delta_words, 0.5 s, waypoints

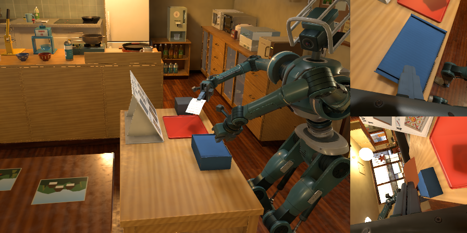R 147 607 1636, -40 19 -89, 8 98 18, 0. L 200 629 1213, -25 78 57, 92 1 40, 0. Base. Camera 847, 1 40 92, 100 -3 0

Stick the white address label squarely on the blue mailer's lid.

R right 15 down 12 near 204 tipaway 3 ccw 26 tipright 1 open 1 L right 0 tipaway 0 B500500500
